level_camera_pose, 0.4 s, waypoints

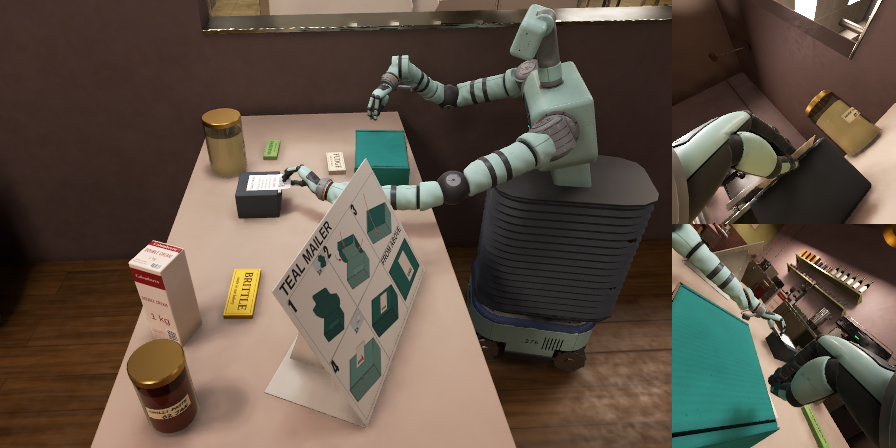R 121 702 1558, -26 92 -30, -60 -39 -70, 0, tips 11 35 103, 19 40 105, 3 41 105. L -149 764 1255, -77 50 40, 44 87 -23, 0, tips 13 -35 104, 18 -47 105, 3 -47 106. Base. Camera 851, -1 59 80, 100 1 0
R530675640474592470440461430000t500500500i500500500m500500500 L463691564423550540544587477000t500500500i500500500m500500500 B500500500

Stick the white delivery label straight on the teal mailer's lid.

Rt500503499i500501500m501499500 L463690564423550540544587477000t500496499i500503499m500503499
